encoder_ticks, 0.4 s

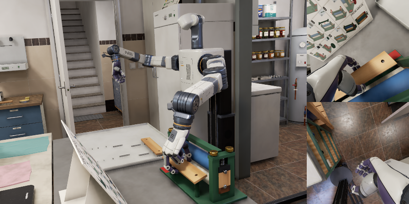R joints 91 77 -72 94 105 -112 82, 433 -402 282, -38 66 -64, 31 -56 -77, 37, tips 14 21 124, 21 73 125, 4 73 125, -13 73 122, -27 75 109. L joints 81 59 -89 24 102 -73 -34, 525 689 91, -41 -3 -91, -91 -4 41, 46, tips 15 -17 125, 23 -77 125, 7 -78 125, -10 -43 56, -22 -42 51. Torso joints 755. Base. Camera 914 1488 501, -34 -92 -20, -93 36 -6
3080,2919,1233,3113,3244,777,2986,37,14,21,124,21,73,125,4,73,125,-13,73,122,-27,75,109,2975,2720,1032,2320,3211,1219,1659,46,15,-17,125,23,-77,125,7,-78,125,-10,-43,56,-22,-42,51,755,0,0,2048

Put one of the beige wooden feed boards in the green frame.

3080,2918,1233,3113,3244,777,2987,37,15,20,124,21,72,125,4,73,125,-13,73,122,-27,75,109,2966,2711,1037,2304,3215,1222,1650,31,16,-32,122,23,-70,124,6,-70,123,-10,-43,56,-21,-41,51,755,0,0,2048
